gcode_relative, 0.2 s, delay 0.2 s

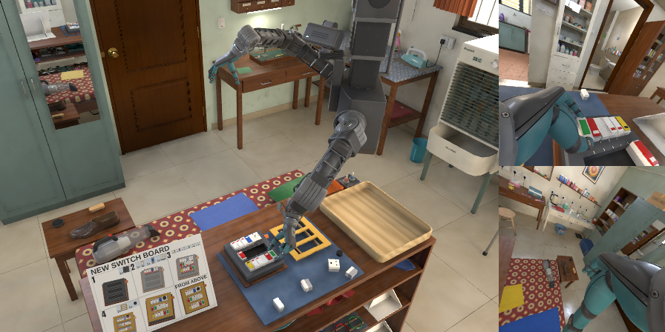R 586 39 652, 0 0 -100, 100 0 0, 96, tips 15 -12 123, 21 106 124, 4 106 125, -13 107 122. L 300 479 85, 63 47 -62, 60 -80 0, 25, tips 16 -19 124, 16 -73 125, 6 -45 63, -10 -43 55. Base. Camera 221 1667 1380, 12 -81 -58, -99 -16 0

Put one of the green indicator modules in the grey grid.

T2 G91 G1 X-0.7 Y-0.2 Z-5.1 A0.3 B0.1 C-0.1 S9.4
